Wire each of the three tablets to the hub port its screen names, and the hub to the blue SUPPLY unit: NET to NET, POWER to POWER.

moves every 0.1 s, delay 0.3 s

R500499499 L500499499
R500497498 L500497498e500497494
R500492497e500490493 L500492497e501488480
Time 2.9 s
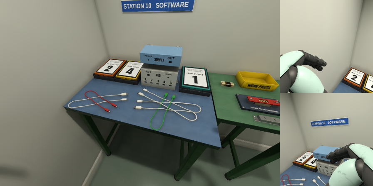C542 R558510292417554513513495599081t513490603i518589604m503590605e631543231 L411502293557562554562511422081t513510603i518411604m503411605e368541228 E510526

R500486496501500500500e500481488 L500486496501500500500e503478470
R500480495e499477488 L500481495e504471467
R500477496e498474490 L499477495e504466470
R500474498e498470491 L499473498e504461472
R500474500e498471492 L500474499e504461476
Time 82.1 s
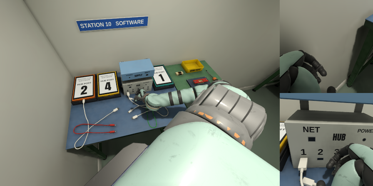C553 R497655362436576512518500598015t514520591i514559591m505536562e586589325 L442663234528580554595469496014t514479590i514442591m505463562e490602148 E456551

hold
hold
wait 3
R498499500
hold
hold
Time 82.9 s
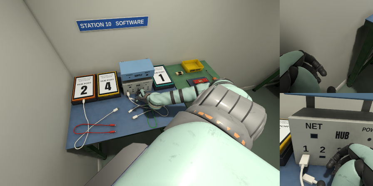C553 R497656362435576507510500599015t514520591i514559591m505536562e587588326 L442663234528580554595469496014t514479590i514442591m505463562e490602148 E456551

hold
R495506501500502500500t500501500
R491513502500505500500t500507497i501493497m500500499
R493513502t500501500i500498500m500500501
R496511501501502499500t501505498i501495498m500501500
R495509500t502514494i503487494m500500498
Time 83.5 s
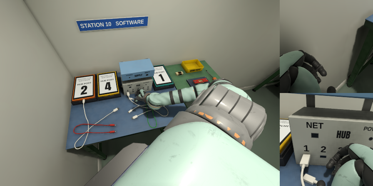C553 R496658362435576508513500599014t514520591i514559591m505536562e584592325 L442663234528580554595469496014t514479590i514442591m505463562e489602148 E456551

R494506500t500501500i500499500m500501500
R493503501t500495502i499505503m500500501
R493500501t499491504i498508504
R493499501t499493503
R493500501t499495502
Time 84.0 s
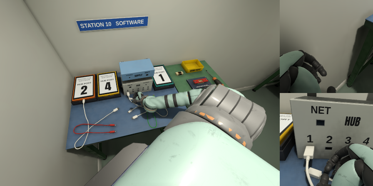C553 R493664363436576510516500599002t515529588i516550589m505537561e580597324 L442663234528580554595469496014t514479590i514442591m505463562e490602148 E456551

R495500500
hold
Rt500499500
hold
Rt500502499i500498500
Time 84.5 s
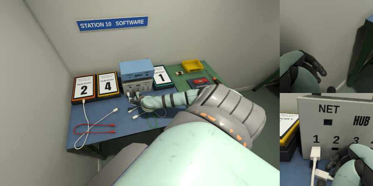C553 R490664363436576510516500599012t514521591i515556591m505537562e579598325 L442663234528580554595469496014t514479590i514442591m505463562e490602148 E456551

Rt500505499i500495500
hold
Rt500504500i500495500
Rt500503500i500495500
Rt500503500i501495500
Rt500501500i500499500
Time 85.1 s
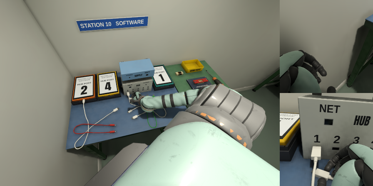C553 R490664363436576510516500599006t515525591i515551592m505537562e579598325 L442663234528580554595469496014t514479590i514442591m505463562e490602148 E456551

Rt500506497i501493496m500500499
Rt502514493i503486492m500500497
Rt502519489i504482487
R501498500m500500497
R507495500i504482487m500500497
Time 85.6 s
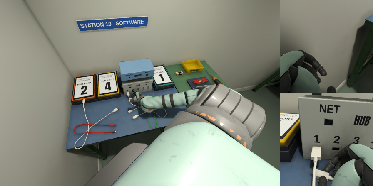C553 R490665363436576510516500599003t514527590i515548592m505537562e578598325 L442663234528580554595469496014t514479590i514442591m505463562e490602148 E456551

R512491500t503519489
R513491500i504481487m500500497
R510492500
R506495500
Rt502519488m500500498
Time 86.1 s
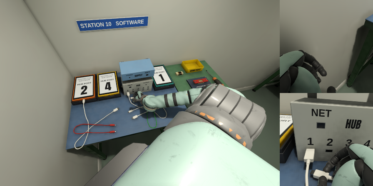C553 R494662363436576510516500599002t515527591i516548592m505537557e581595325 L442663234528580554595469496014t514479590i514442591m505463562e490602148 E456551

hold
hold
R506495500500502500500m500501499
R512491501500505500500
R516490501500509500500
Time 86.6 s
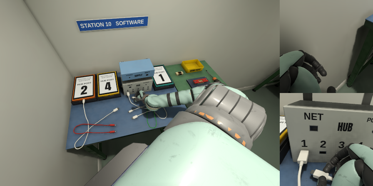C553 R496661364436576510516500599002t515527591i515547593m505537554e584593325 L442663234528580554595469496014t514479590i514442591m505463562e490602148 E456551

R518492499500513500500
R520492499501516500500
R523493499501517499500
R524494499501518499500
R523495499501518499500
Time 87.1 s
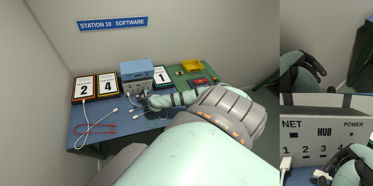C553 R506657364439576523535500594003t515527591i515547593m505538553e588591322 L442663234528580554595469496014t514479590i514442591m505463562e490602148 E456551

R523496499500518499500
R524496499500518499500
R524497499501518499500
R523497500501518499500
R523497500500518499500
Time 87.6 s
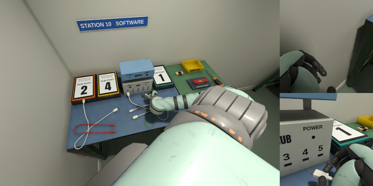C553 R520655364452577542565499576003t515527591i515547593m505538553e592591318 L442663234528580554595469496014t514479590i514442591m505463562e490602148 E456551

R523498501500518499500
R524498502500518499500
R524498502500518499500e499499502
R523498503500518499500
R522499504500518498500
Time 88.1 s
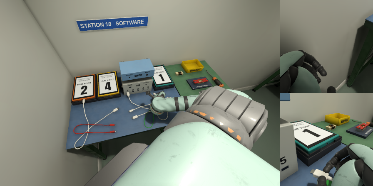C553 R533654365468577555585498553003t515527591i515547593m505538553e592593316 L442663234528580554595469496014t514479590i514442591m505463562e490602148 E456551

R522500505500518498500
R522500507500518499500
R522499509500517499500
R521500511500517499500
R518501515500515499500
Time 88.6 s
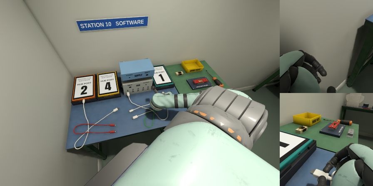C553 R549654368492577563598496517003t515527591i515547593m505538553e591593317 L442663234528580554595469496014t514479590i514442591m505463562e490602148 E456551

R515502519500511499500
R509502523500506500500
R502502523500501500500
R497501513500495499500
R493499503500490500500
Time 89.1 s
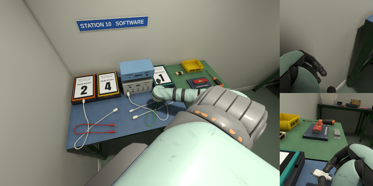C553 R558656378508578563600495493003t515527591i515547593m505538553e588595318 L442663234528580554595469496014t514479590i514442591m505463562e490602148 E456551

R491499499500489500500
R492499498501489500500
R492499498501488500500e507496497
R492499499500489500500
R495499499500494500500
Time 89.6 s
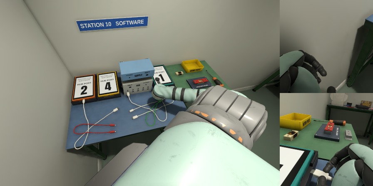C553 R555657381498578563599495509003t515527591i515547593m505538553e589595317 L442663234528580554595469496014t514479590i514442591m505463562e490602148 E456551

R498498500500498500500
hold
hold
R498499502501498496500
R498499504502497493500
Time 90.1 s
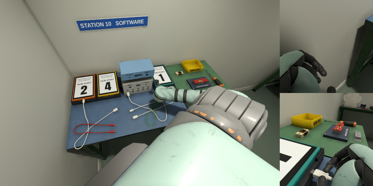C553 R553657381492577563598495519003t515527591i515547593m505538553e591594316 L442662234528580554595469496014t514479590i514442591m505463562e490602148 E456551

R498498504501498495500
R498498502
R498498502
hold
R499498501
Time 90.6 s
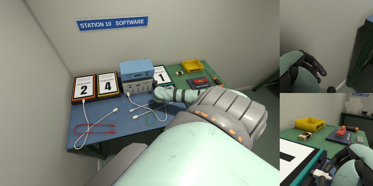C553 R553657382495577564597488522003t515527591i515547593m505538553e589594318 L442662234528580554595469496014t514479590i514442591m505463562e490602148 E456551

hold
R499499501
hold
hold
R499499501t501522485i505479483
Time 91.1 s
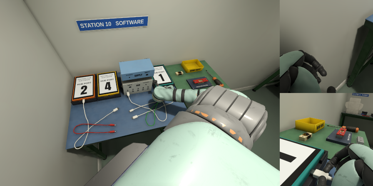C553 R553657383495577564597488522003t515527591i515547593m505538553e589594318 L442662234528580554595469496014t514479590i514442591m505463562e490602148 E456551

R498499502t503527480i507475477
R498498503t503528479i507475476
R498499504t504529478i507473475
R498499505
R497499506i507473474
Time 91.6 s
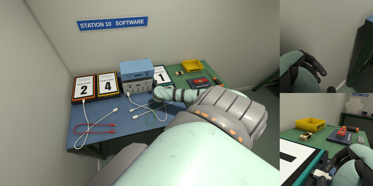C553 R553657383495577564597488522003t515527591i515548593m505538553e589594318 L442662234528580554595469496014t514479590i514442591m505463562e489602149 E456551

hold
hold
hold
hold
R498499501t505522485i505477481
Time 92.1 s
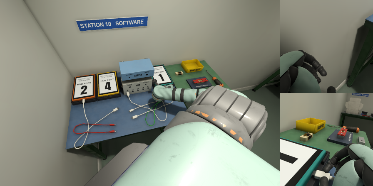C553 R552657385495577564597488522002t512528591i515548593m505538553e588595319 L441662234528579554595469496014t514479590i514442591m505463562e489602149 E456551

R498499500t502508496i502491495
R498499499t500499500i500501500
R498499500
Rt500498500i499502500
R499499499t500497500i499502500
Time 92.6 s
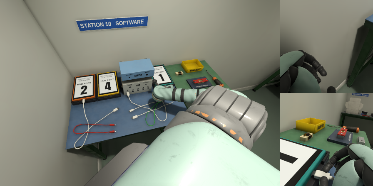C553 R552657384495577564597488522002t513528591i517548593m505538553e588595318 L442662234528580554595469496014t514479590i514442591m505463562e489602148 E456551

R500499496499500503500t500494500i499507499m500500501
R501499493497500506500t501495500m500499505
R502499491497499507500t501498500i499504499m500500505
R501500491497499506500t502501500i500500499m500500505
R500500494498499504500m500500505
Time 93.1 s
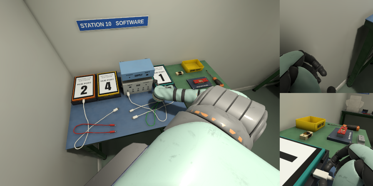C553 R553657382491578562597493522012t512522591i515555593m505537555e590594317 L442662234528580553595469496014t514479590i514442591m505463562e490602148 E456551

R499500498t501502500
hold
R499499500
Rm500500501
hold
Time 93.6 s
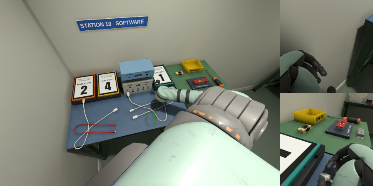C553 R553658380485579560597500524010t514523591i515555592m505537561e593593314 L442662234528580554595469496014t514479590i514442591m505463562e490602148 E456551

R499498499t499497500i499503500
R496494496500496500500t499496500i499504500
R493489493501491500500
R491485491501487500500t500498500
R489483489500484500500
R487484486500483500500
R485485485501482500500e512481498
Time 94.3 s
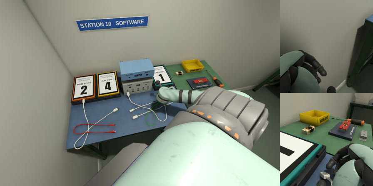C553 R551655378480579559595500533015t514521591i514559592m505537563e595591313 L442662234528580554595469496014t514479590i514442591m505463562e490602148 E456551

R484486485501482500500
R484487484500482500500
R484489484500482501500
R483491483500482501500
R483492483500482500500
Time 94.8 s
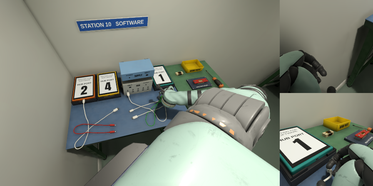C553 R542647369460578548576499565015t514520591i514559592m505537563e603580312 L442663234528580554595469496014t514479590i514442591m505463562e489602149 E456551

R483493483500482500500
R482494483500482501500
R481496483500482501500
R481497483500482501500
R482498483500482501500
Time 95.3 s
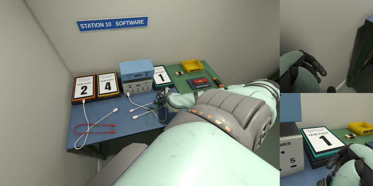C553 R533643360447578533552500585015t514520591i514559592m505537563e606574312 L442663234528580554595469496014t514479590i514442591m505463562e489602149 E456551

R482500483500482501500
R481502484500482501500
R481503484500482501500
R482504484500482500500
R482506485500481500500
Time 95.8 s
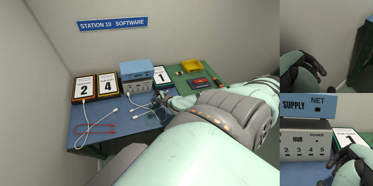C553 R522643348437577511517500599015t514520591i514559592m505537563e606570313 L442663234528580554595469496014t514479590i514442591m505463562e489602149 E456551

R481508485499481501500
R481509486499482501500
R483510487500482500500
R484511488500484500500
R486512490499486501500
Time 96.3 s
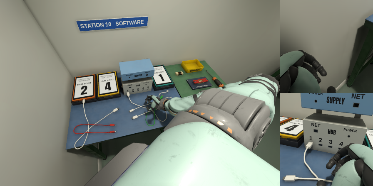C553 R512648339436576488481500598015t514520591i514559592m505537563e604573316 L442663234528580554595469496014t514479590i514442591m505463562e489602149 E456551

R488512492499489500500
R489511493500492500500
R493507495500496500500
hold
hold
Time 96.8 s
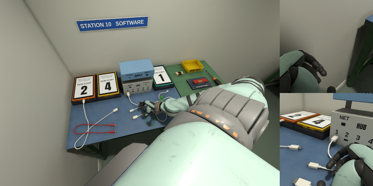C553 R505655333440576473458500591015t514520591i514559592m505537563e599579319 L442663234528580554595469496014t514479590i514442591m505463562e489602148 E456551

hold
R492502497500501499500
R486506494501502498500
R486509493
R488511494500501498500e492517497
R492511496e494515496
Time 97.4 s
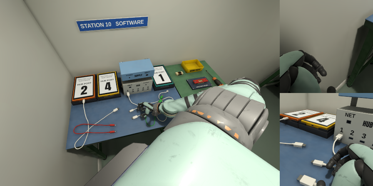C553 R503656332441576473458500591015t514520591i514559592m505537563e598580320 L441663234528580554595469496014t514479590i514442591m505463562e489602149 E456551

R496509498e496510497
R498506499e497506497
R499504500e498504497
R499502500e499503499
Re500501500
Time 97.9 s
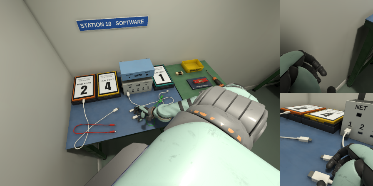C553 R499663329442577474460501591015t514520591i514559592m505537563e594588318 L442662234528580554595469496014t514479590i514442591m505463562e490602148 E456551

hold
hold
Rt501503500i501497500
Rt501505500i501495500
Ri501495500
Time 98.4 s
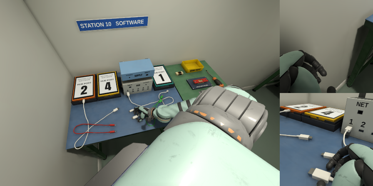C553 R498664329442577474460501591015t514520591i514559592m505537563e594589318 L442663234528580554595469496014t514479590i514442591m505463562e490602148 E456551

Ri500495500
Ri500495500
Rt500502500i500495500
Rt500501500
Rt500505497i501494497m500500499
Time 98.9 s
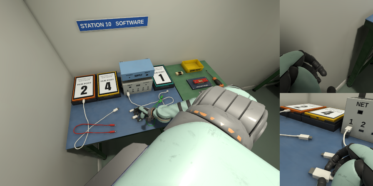C553 R498664329442577474460501591008t515525591i515553592m505537563e594589318 L442663234528580554595469496014t514479590i514442591m505463562e490602148 E456551

Rt501512493i503488492m500500497
Rt502517489i504484488
Rt502516491m500500497
R499495500t502518490i500482488m500500497
R499491500i503482489
